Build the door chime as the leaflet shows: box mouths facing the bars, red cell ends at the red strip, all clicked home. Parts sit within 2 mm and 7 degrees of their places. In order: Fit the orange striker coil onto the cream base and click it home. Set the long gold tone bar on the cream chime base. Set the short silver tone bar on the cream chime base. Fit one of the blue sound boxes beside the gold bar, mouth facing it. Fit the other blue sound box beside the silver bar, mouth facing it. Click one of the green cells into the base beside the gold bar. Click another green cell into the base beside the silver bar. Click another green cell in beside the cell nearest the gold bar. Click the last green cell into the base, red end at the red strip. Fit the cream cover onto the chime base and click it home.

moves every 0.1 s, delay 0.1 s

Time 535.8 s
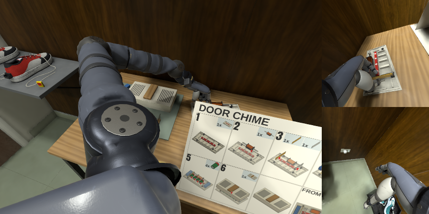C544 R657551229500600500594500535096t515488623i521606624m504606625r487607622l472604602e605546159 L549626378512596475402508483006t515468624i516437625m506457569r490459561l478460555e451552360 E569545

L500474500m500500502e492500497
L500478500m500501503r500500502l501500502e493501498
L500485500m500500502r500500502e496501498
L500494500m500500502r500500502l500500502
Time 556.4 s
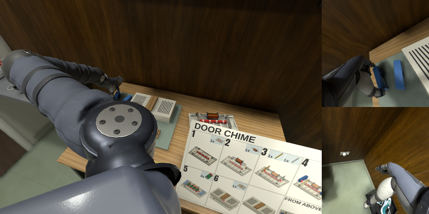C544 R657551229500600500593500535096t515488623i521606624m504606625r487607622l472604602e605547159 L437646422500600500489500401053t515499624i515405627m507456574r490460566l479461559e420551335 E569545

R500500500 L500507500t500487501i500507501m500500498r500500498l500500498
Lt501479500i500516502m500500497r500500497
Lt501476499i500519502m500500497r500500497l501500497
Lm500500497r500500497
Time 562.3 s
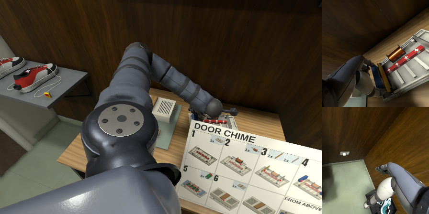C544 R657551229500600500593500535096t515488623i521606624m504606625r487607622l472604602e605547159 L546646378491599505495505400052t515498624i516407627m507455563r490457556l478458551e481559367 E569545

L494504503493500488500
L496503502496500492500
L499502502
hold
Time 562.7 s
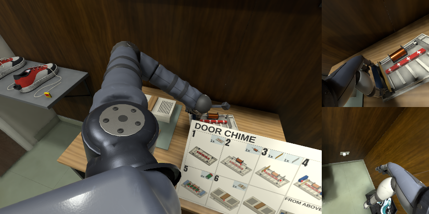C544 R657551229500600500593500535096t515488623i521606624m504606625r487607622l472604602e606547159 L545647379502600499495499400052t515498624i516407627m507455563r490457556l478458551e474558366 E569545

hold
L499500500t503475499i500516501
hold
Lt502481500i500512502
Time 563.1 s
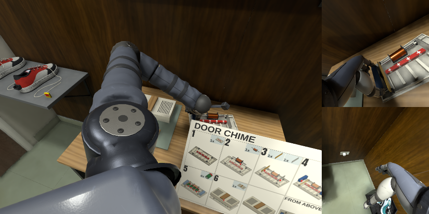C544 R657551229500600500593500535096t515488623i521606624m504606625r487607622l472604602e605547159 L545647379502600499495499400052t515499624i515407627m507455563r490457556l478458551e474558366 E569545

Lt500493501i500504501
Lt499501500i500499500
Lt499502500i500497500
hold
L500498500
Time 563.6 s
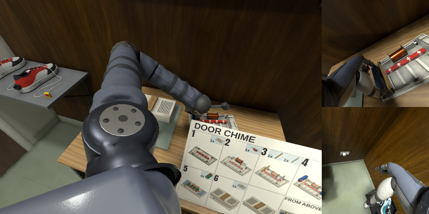C544 R657551229500600500593500535096t515488623i521606624m504606625r487607622l472604602e605547159 L545648379502600499495499400056t515501624i515405627m507455563r490457556l478458551e474558366 E569545

L500495500
L500491500
L500486500
L500479500
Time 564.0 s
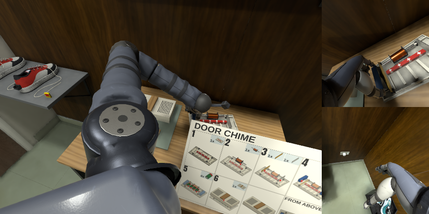C544 R657551229500600500593500535096t515488623i521606624m504606625r487607622l472604602e605547159 L545646379502600499495499400056t515502624i515405627m507455563r490457556l478458551e473558366 E569545

L500474500
L499478500
L500486500
L501494500
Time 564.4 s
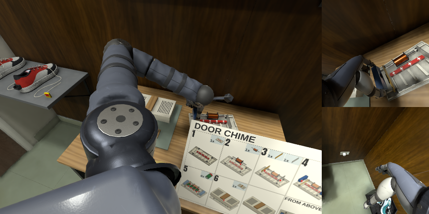C544 R657551229500600500593500535096t515488623i521606624m504606625r487607622l472604602e605547159 L545636379502600499495499400056t515502624i515405627m507455563r490457556l478458551e469556366 E569545

L501498500
hold
hold
hold
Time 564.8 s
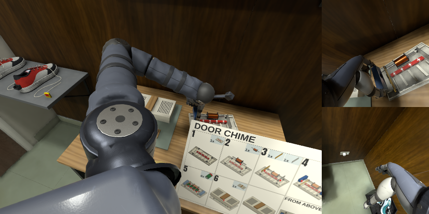C544 R657551229500600500593500535096t515488623i521606624m504606625r487607622l472604602e605547159 L545635379502600499495499400056t515502624i515405627m507455563r490457556l478458551e468556366 E569545

hold
Lt500495500i500497498m500501512r500502510l501502509
hold
Lt500499500i500495498
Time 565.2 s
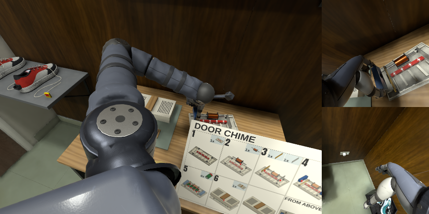C544 R657551229500600500593500535096t515488623i521606624m504606625r487607622l472604602e605547159 L545635379502600499495499400054t515500624i515405627m507457569r490459561l479460556e468556366 E569545

Lt500492501i500504501m500500501r500500501l500500501
Lt500483501i500513502m500500497r500500497l500500497
Lt501478500i501518502
Lm500500497r500500497
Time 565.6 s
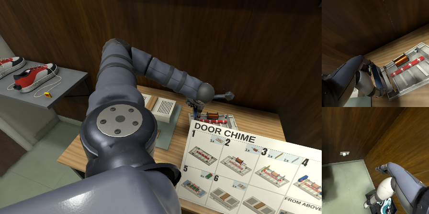C544 R657551229500600500593500535096t515488623i521606624m504606625r487607622l472604602e605547159 L545635379502600499495499400052t515498625i515406627m507457573r490459564l479461558e468556366 E569545

Li500518501m500500497r500500497l501499498
L500501500m500500497l501499498
L499505499t501479499m500500497r500500497l501499498
L499509499m500500497l500500498
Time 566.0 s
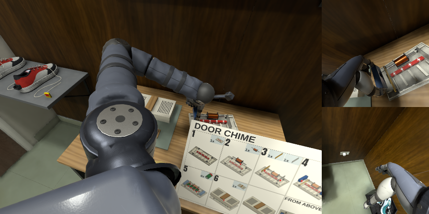C544 R657551229500600500593500535096t515488623i521606624m504606625r487607622l472604602e605547159 L545635379502600499495499400050t515497625i515407627m507456569r490459560l479460555e468556366 E569545

L500510499m500500497r500499497l500500498
L500509499
L499505499t500481500i501518502m500500497l500499498
hold
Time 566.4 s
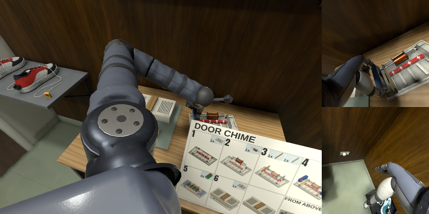C544 R657551229500600500593500535096t515488623i521606624m504606625r487607622l472604602e605547159 L545639378502600499495499400050t515497625i515407627m507456565r490459557l479460553e470556366 E569545

Lm500499498r500499499
hold
hold
L502502499499500503500
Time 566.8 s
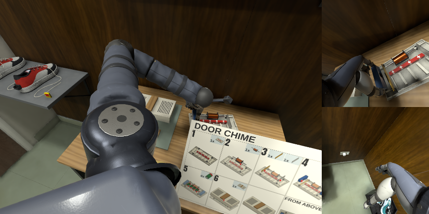C544 R657551229500600500593500535096t515488623i521606624m504606625r487607622l472604602e605547159 L544639378502600499495499400051t514497625i515407627m507456563r490458556l478459551e470557366 E569545

L503504499499500506500
L504507499501500508500
L503509499504500508500
L502509499505500508500e525503502
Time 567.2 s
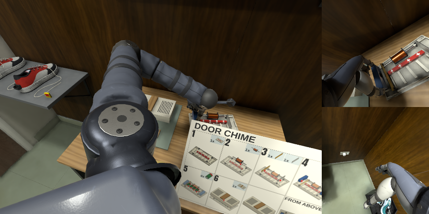C544 R657551229500600500593500535096t515488623i521606624m504606625r487607622l472604602e605547159 L545642378492600500495500400051t514497625i515407627m507455563r490458556l478459551e477558367 E569545

L502507498505500509500
R500500500 L502506499504500507500
L502507498502500505500
L503504497501500503500
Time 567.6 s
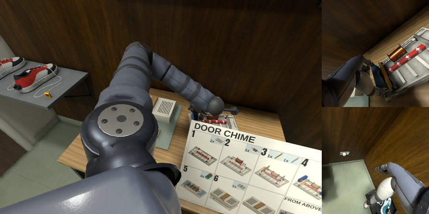C544 R657552229500600500594500535096t515488623i521606624m504606625r487607622l472604602e605547159 L546645378482598506495505400051t514497625i515407627m507455563r490458556l478459551e485559367 E569545

L503501496500500500500
L500501498498500495500
L497503500496500490500
R499499499 L494504502494500488500
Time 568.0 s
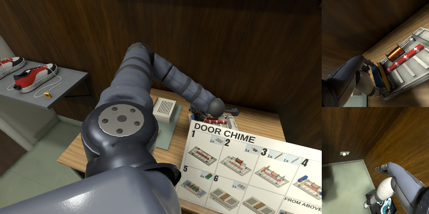C544 R657552229500600500593500535096t515488623i521606624m504606625r487607622l472604602e605547159 L546646377485599504495504400051t514497625i515406627m507455563r490458556l478459551e485560367 E569545

L494504503493500488500
L496503502495500492500
L499502501
L500501501
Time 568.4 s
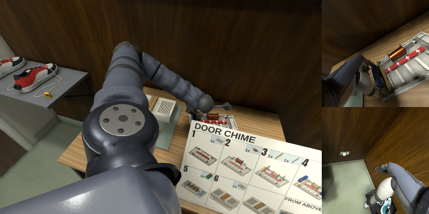C544 R657551229500600500593500536096t515488623i521606624m504606625r487607622l472604602e606547159 L545648378499600496496496400051t514497625i515406627m507455563r490458556l478459551e476558367 E569545

hold
L499501501
R500500501
Lt502485500i501514501r500499499
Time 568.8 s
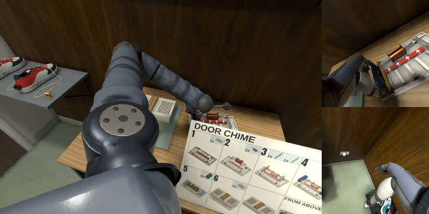C544 R657551229500600500594500535096t515488623i521606624m504606625r487607622l472604602e605547159 L545648378499600497495497400051t514497625i515407627m507455563r490458556l478459551e475558367 E569545

Lt500495501i500505501r500499500
Lt500501500i500499500r500501500
Lt500502500i500497499r500501500
Lt500502500i500497499
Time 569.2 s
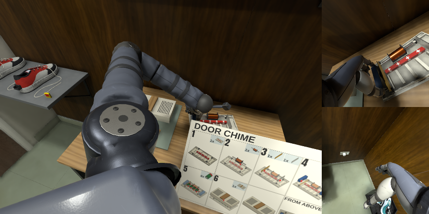C544 R657552229500600500594500535096t515488623i521606624m504606625r487607622l472604602e605547159 L545648378499600497496497400054t514499625i515405627m507455563r490458556l478459551e475558367 E569545

Lt500503500
Lt500510499i500493498m500501505r500501502l500500503
L500500499t501510498i500489497m500502507r500501506l500501503
Lt501506499i500488496m500502507l501502506
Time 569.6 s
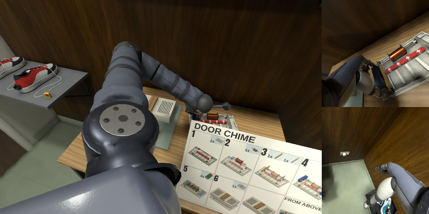C544 R657552229500600500593500535096t515488623i521606624m504606625r487607622l472604602e605547159 L545648378499600497496497400065t514509624i515401626m507457567r491459559l478459553e475558367 E569545

Li500493498m500500506
Li500499499m500499504r500500502l500500503
R500500499 Li501500500m500499503r500500502l500500502
L501499500i500501500l500500502
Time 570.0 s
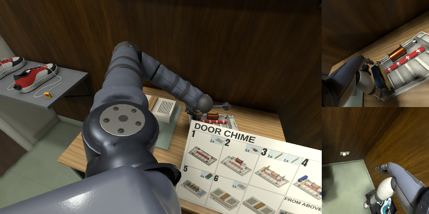C544 R657551229500600500593500535096t515488623i521606624m504606625r487607622l472604602e605547159 L545648378499600497496496400069t515511623i515396624m507457573r490459563l479460558e475558367 E569545

L501498500r500500502
L500495501r500500502
L500491501
L500486500i500499500
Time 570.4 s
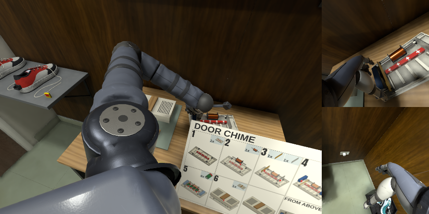C544 R657552229500600500593500536096t515488623i521606624m504606625r487607622l472604602e605547159 L545646378499600497496497400069t515511623i515397624m507457574r490459565l479461559e475558367 E569545

L500479500
L499474500
L499478500
L499486500
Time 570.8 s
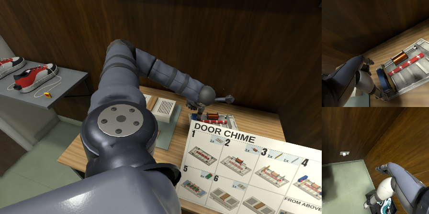C544 R657552229500600500593500535096t515488623i521606624m504606625r487607622l472604602e605547159 L545636378499600497496497400070t515511623i515396624m507457574r490459566l479461559e470556366 E569545

R500500501 L500494500
R500500501
hold
hold
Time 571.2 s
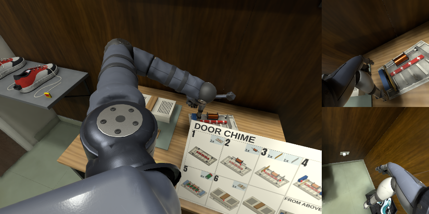C544 R657552229500600500594500535096t515488623i521606624m504606625r487607622l472604602e605547159 L545635378499600497496497400070t515511623i515396624m507457574r490459566l479461559e469556366 E569545

L495497502500496500500t500501500i500499500
L489495504500491500500
L479496508500484500500
L471498511501477500500
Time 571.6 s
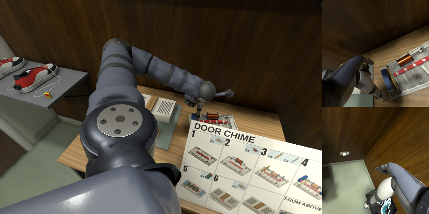C544 R657552229500600500593500535096t515488623i521606624m504606625r487607622l472604602e605547159 L542634379499600496505496400071t515512623i515396624m507457574r490459566l479461559e468556366 E569545

L465499513501472500500
L461500515500469500500
L459500516500468501500
L460500516500468501500
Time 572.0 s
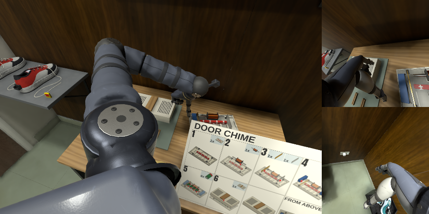C544 R657552229500600500593500535096t515488623i521606624m504606625r487607622l472604602e605547159 L526633386501600497546497411071t515512623i515396624m507457574r490459566l479461559e463555364 E569545

R500500499 L461500515500468501500
L461500515501468501500
R500500500 L459500515501468501500
L459500515500468500500
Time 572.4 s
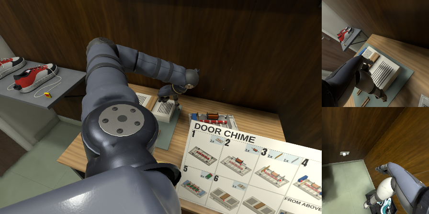C544 R657552229500600500593500535096t515488623i521606624m504606625r487607622l472604602e605547159 L507633393501600499585498448070t515512623i515396624m507457574r490459566l479461559e456554362 E569545

L460499516500468500500e489501495
Re501501501 L460499515500468501500e490503496
L460500515500468501500
L461500515500468501500
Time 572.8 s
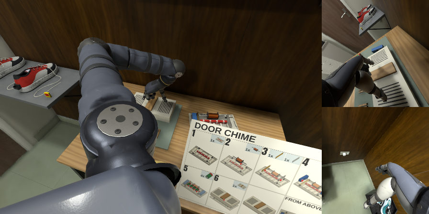C544 R657551229500600500593500535096t515488623i521606624m504606625r487607622l472604602e605546159 L489633400502600499600498494070t515512623i515396624m507457574r490459566l479461559e452553360 E569545

L460500515500469501500
L460500516500469501500
L460500516500468501500
L460500515500468501500
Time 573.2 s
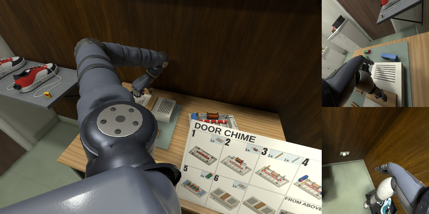C544 R657551229500600500593500535096t515488623i521606624m504606625r487607622l472604602e605546159 L472633407501600500591500541070t515512623i515396624m507457574r490459566l479461559e451553360 E569545

L460500515500468501500
L462501515500469500500
L467505513500474500500
L475509510500480501500
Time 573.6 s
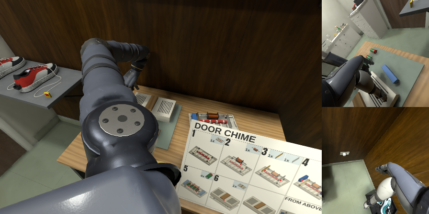C544 R657551229500600500593500535096t515488623i521606624m504606625r487607622l472604602e605546159 L457633412501600499567500574070t515512623i515396624m507457574r490459566l479461559e454554361 E569545

L487510506501489501500
R500500499 L496509502
L499506500
hold
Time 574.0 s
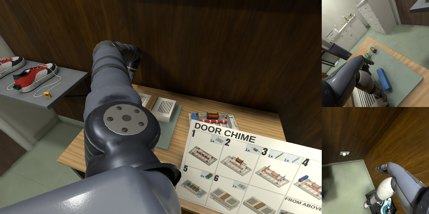C544 R657551229500600500593500535096t515488623i521606624m504606625r487607622l472604602e605546159 L452638414500600500556500583070t515512623i515396624m507457574r490459566l479461559e461557364 E569545

R500500500
R500500501 L500500500
hold
hold
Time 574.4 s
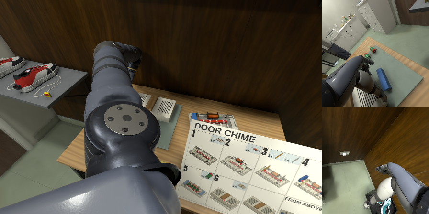C544 R657551229500600500594500535096t515488623i521606624m504606625r487607622l472604602e605546159 L452638415500600500556500583070t515512623i515396624m507457574r490459566l479461559e462557364 E569545

hold
L500507500t500494501i500505501
L500514501
L500515501t500493501i500505500
L500514500i500500499
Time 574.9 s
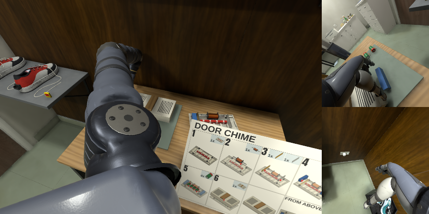C544 R657551229500600500594500535096t515488623i521606624m504606625r487607622l472604602e605546159 L452641415500600500556500583063t515508624i515403626m507457574r490459566l479461559e465558365 E569545

L499512499
L499510500i500496498
L500508500t500499499i500496498
L501506500t500496500i500492498
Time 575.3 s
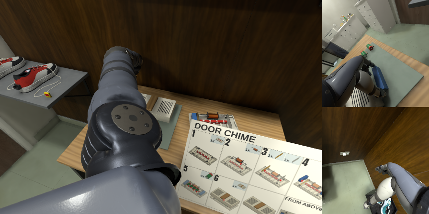C544 R657551229500600500593500535096t515488623i521606624m504606625r487607622l472604602e605546159 L452647415500600500556500583057t515504625i515407627m507457574r490459566l479461559e469563365 E569545

Lt500499500i500493498
Lt500492502i500504501m500500499r500500499l500500499
Lt500483501i500514502m500500497r500500497l500500497
Lt501477501i501518502l501500497
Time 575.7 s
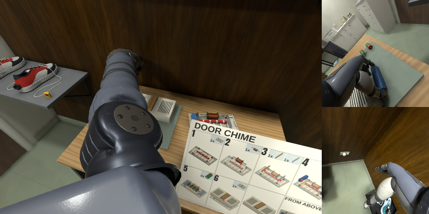C544 R657551229500600500593500535096t515488623i521606624m504606625r487607622l472604602e605546159 L452648415500600500556500583056t515501625i515404627m507457574r490459565l479461559e470564365 E569545

Lm500500497r500500497
Lt501479499i501517501m500500497r499500497l501499498
Lm500500497l500500498
Lm500500497r500500497l500500498
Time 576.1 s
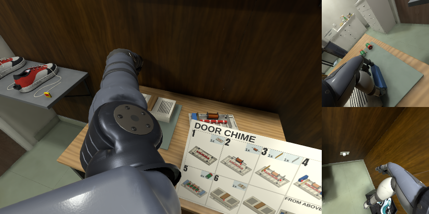C544 R657551229500600500593500535096t515488623i521606624m504606625r487607622l472604602e605546159 L452648415500600500556500583051t515498625i516407627m507457569r490459561l479460555e469563365 E569545

Lt501480500m500500497l500500498
Lm500500497r500499497l500499498
L500497500
L500494500m500499498l500499498
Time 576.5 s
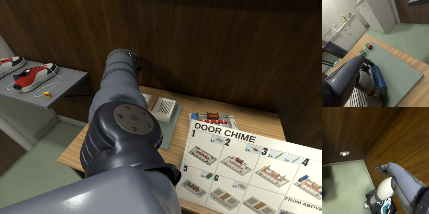C544 R657551229500600500593500535096t515488623i521606624m504606625r487607622l472604602e605546159 L452648415500600500556500583051t515498625i516407627m507456565r490459558l478460553e469563365 E569545

L500487499m500499498r500499498
L500479499
L505467498500503500500
L515460495499508500500
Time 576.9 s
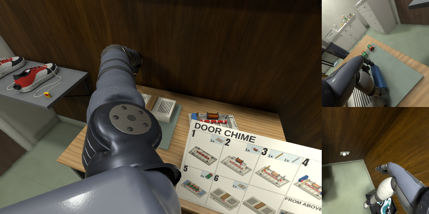C544 R657551229500600500593500535096t515488623i521606624m504606625r487607622l472604602e605546159 L452641415500600500557500582051t515498625i516407627m507456563r490458556l478459551e462557364 E569545

L534470490500518500500
R501500499 L552484486500527500500
L562494484500532500500
L564498483500533500500
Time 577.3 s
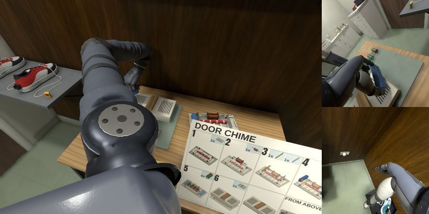C544 R657551229500600500593500535096t515488623i521606624m504606625r487607622l472604602e606546159 L466630411500600500575500566051t515498625i516407627m507456563r490458556l478459551e455554361 E569545

L563500483500532500500
L561500482500532500500
L561500482499532500500
L562501483499533500500
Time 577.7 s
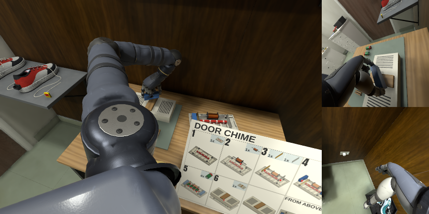C544 R657551229500600500593500535096t515488623i521606624m504606625r487607622l472604602e605546159 L493629403500600501597500522051t515498625i516407627m507456563r490458556l478459551e460554363 E569545

R500500500 L563501483500533499500e532502509
L562500482500532499500e533499507
L562499483500532500500e535500505
L561500483500532500500e538501504
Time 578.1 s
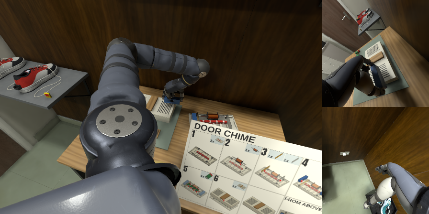C544 R657551229500600500593500536096t515488623i521606624m504606625r487607622l472604602e605547159 L520630396500600500596500474051t515498625i516407627m507456563r490458556l478459551e473555366 E569545

L562500483500533500500
L563500483500533500500
L562500482500532500500
L561500482500532499500
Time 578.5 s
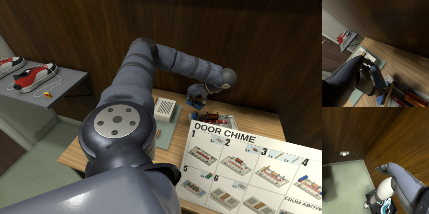C544 R657551229500600500594500535096t515488623i521606624m504606625r487607622l472604602e605547159 L550630387499600500568501427051t515498625i516407627m507456563r490458556l478459551e494556367 E569545

L561499483500533499500
L562500483500533499500
L562501483500532499500
L559504484500531499500
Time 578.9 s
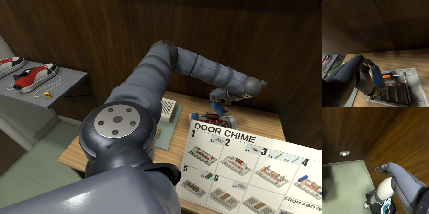C544 R657551229500600500594500535096t515488623i521606624m504606625r487607622l472604602e605547159 L574630381499600500531500405051t515498625i516407627m507456563r490458556l478459551e506557365 E569545

L544514488500523499500e526504491
L526523494500514499500
L510521498500507499500
L501515500
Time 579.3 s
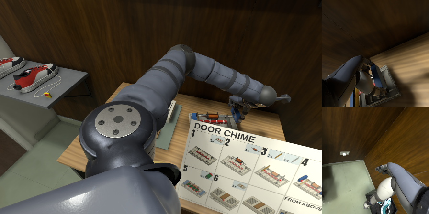C544 R657551229500600500594500535096t515488623i521606624m504606625r487607622l472604602e605547159 L593635375499600500496500400051t515498625i516407627m507456563r490458556l478459551e517559361 E569545

L499507501
L499503501
hold
L500500500
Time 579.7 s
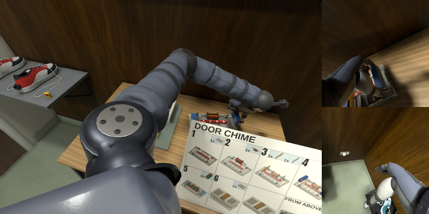C544 R657551229500600500593500535096t515488623i521606624m504606625r487607622l472604602e605547159 L594640375500600500494500400051t515498625i516407627m507456563r490458556l478459551e518561360 E569545

hold
hold
L499500500t502480500i499516501m500499499r499499500l500499500
hold
hold
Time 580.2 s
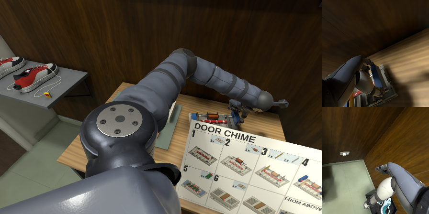C544 R657551229500600500593500535096t515488623i521606624m504606625r487607622l472604602e605547159 L594640375500600500494500400051t516498625i515407627m507455563r490458556l478459551e518561360 E569545

hold
hold
L500503500501501501500
L500507500
